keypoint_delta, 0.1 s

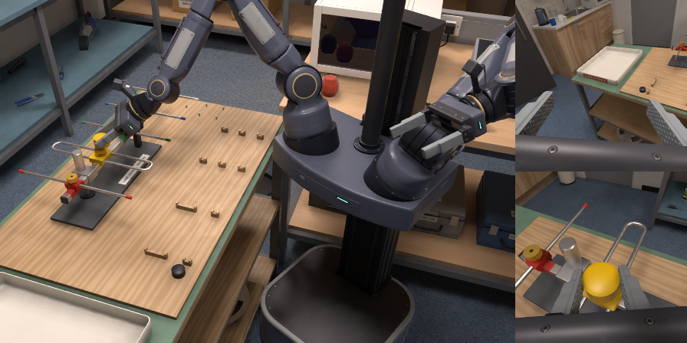R -417 795 1142, -80 58 -17, -21 0 98, 40. L 296 551 792, -90 31 -32, -24 27 93, 110. Base. Camera 972, 1 62 78, 100 -1 0

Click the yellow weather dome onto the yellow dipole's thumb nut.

R493507498497500510501499491 L500500500 B500500500
